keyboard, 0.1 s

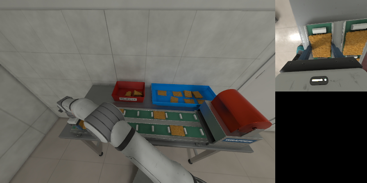R -395 629 324, 1 100 0, 8 0 100, 69. Base. Head 29 44. Camera 686, 0 69 72, 100 0 0

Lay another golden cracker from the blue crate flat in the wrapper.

> z13
